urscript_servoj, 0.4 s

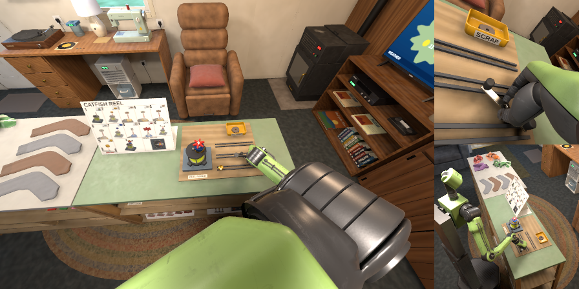R joints -19 33 105 -66 68, 365 -393 26, 1 5 -100, 63 -78 -4, 3, tips 15 34 124, 16 61 125, 6 43 69, -10 40 60. Torso joints 816. Base. Head -31 56. Camera 111 -37 759, 48 -29 -83, -51 -86 0
servoj([-0.3245, 0.5774, 1.8286, -1.1516, 1.1901])
rq_move(246)
set_thumb([0.015, 0.034, 0.124])
set_index([0.016, 0.061, 0.125])
set_middle([0.006, 0.043, 0.069])
set_ring([-0.010, 0.040, 0.060])
set_torso([0.816])
set_base([0.000, 0.000, 0.0000])
set_head([-0.5386, 0.9740])

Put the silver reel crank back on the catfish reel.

servoj([-0.2977, 0.6064, 1.9520, -1.3795, 1.3226])
rq_move(255)
set_thumb([0.016, 0.044, 0.121])
set_index([0.017, 0.052, 0.122])
set_middle([0.006, 0.044, 0.064])
set_ring([-0.010, 0.041, 0.057])
set_base([0.000, 0.000, -0.0004])
set_head([-0.5374, 0.9732])
